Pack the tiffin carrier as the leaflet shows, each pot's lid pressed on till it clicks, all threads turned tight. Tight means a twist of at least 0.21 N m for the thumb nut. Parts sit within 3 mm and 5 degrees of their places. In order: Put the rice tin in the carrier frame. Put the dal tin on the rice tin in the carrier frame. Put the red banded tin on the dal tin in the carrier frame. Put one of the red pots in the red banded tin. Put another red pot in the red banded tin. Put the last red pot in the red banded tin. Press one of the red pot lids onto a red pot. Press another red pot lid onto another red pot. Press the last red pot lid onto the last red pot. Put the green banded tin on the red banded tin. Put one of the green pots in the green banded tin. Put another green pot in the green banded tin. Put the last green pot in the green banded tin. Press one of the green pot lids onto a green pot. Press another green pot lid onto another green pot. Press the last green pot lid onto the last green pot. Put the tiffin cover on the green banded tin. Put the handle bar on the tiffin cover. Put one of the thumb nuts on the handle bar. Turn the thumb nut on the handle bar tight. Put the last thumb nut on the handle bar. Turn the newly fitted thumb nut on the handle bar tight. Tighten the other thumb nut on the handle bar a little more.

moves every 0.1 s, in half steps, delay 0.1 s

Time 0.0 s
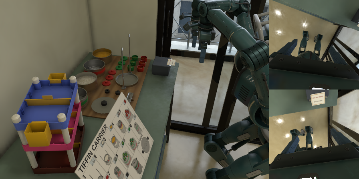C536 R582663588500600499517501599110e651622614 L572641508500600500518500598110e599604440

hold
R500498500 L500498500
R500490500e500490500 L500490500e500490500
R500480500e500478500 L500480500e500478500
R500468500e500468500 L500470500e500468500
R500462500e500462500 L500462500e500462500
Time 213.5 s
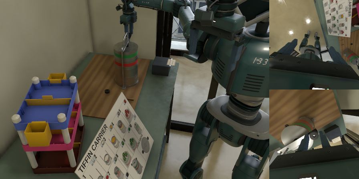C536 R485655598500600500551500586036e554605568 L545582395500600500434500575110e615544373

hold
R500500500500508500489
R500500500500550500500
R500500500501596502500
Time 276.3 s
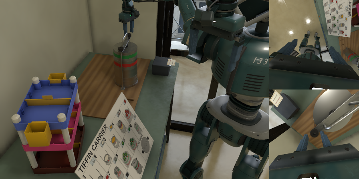C536 R485654596500600500434500425042e552588564 L545582395500600500434500575110e615544373

hold
hold
hold
R500500500498502501460
R500500500498502501460
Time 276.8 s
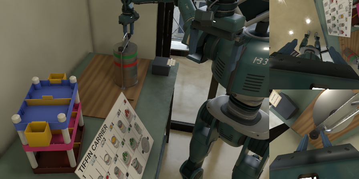C536 R485656596500600500434500425042e552589564 L545582395500600500434500575110e615544373

R501500502500500500462
hold
hold
hold
R501500502502514499500
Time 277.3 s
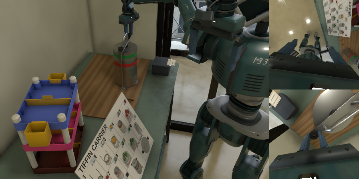C536 R485656596500600499433499426028e552589564 L545582395500600500434500575110e615544373

R501500502502538499500
R501500502502558499500e496494497
R501500502503566501500
R501500502503566501500
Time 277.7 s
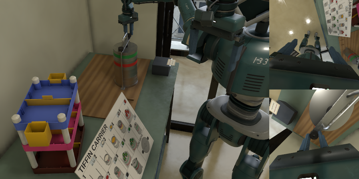C536 R485656596500600499418499442028e552588564 L545582395500600500434500575110e615544373

R501500502500566500500
R500500500500552500500
R500498500500528500500
hold
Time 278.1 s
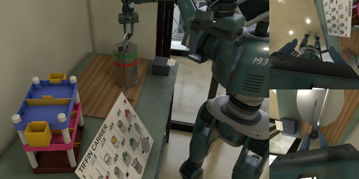C536 R485656596500600500402500482028e551586563 L545582395500600500434500575110e615544373

hold
hold
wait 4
R500498500502518499500
R500498500502536499500
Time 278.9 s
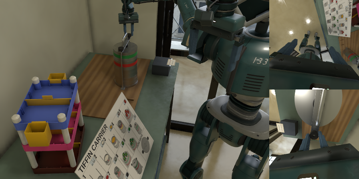C536 R485656596500600500401500485028e551586563 L545582395500600500434500575110e615544373

R500498500501544502500
R500498500501540502500e500498500
R499498498500526500500
hold
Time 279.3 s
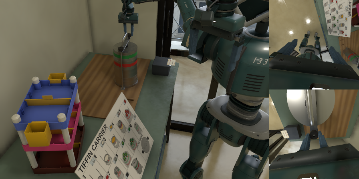C536 R485656596500600500401500512027e551584562 L545582395500600500434500575110e615544373

hold
hold
R500498500500502500518
hold
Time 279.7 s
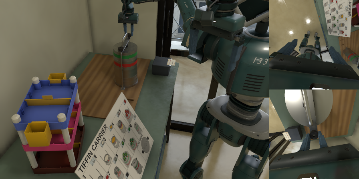C536 R485656596500600500401500516027e551584562 L545582395500600500434500575110e615544373

hold
R500498500
hold
hold
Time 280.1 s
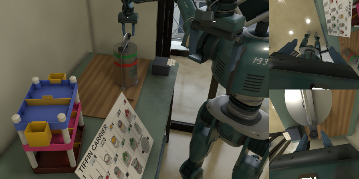C536 R485655596500600500401500517045e550584562 L545582395500600500434500575110e615544373

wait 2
R500486500
R500464500
R506438495
R519422484
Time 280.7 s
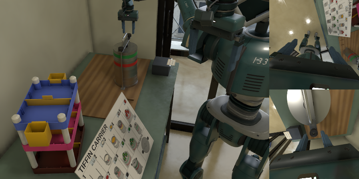C536 R485650596500600501401500517045e551583562 L545582395500600500434500575110e615544373

R538418469
R559428454498500501500
R563448447e589498497
R553464455497498499500e583568527
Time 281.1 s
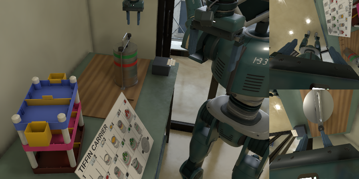C536 R494635589500600501401500517045e560573558 L545582395500600500434500575110e615544373

R534480474497500499500e552590536
R516492492e522554520
Re504520507
hold
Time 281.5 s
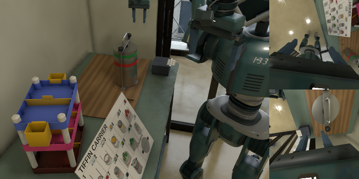C536 R501630585500600500401500517045e572585562 L545582395500600499434500575110e615544373

hold
hold
hold
hold
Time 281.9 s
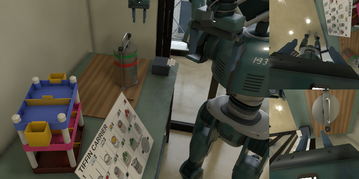C536 R500630585500600500401500517045e572586563 L545582395500600500434500575110e615544373

hold
hold
hold
hold
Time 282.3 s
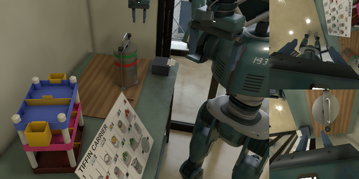C536 R500630585500600500401500517045e572586563 L545582395500600500434500575110e615544373

hold
hold
hold
hold
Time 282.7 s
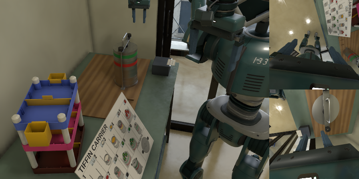C536 R500630585500600500401500517045e572586563 L545582395500600500434500575110e615544373

done
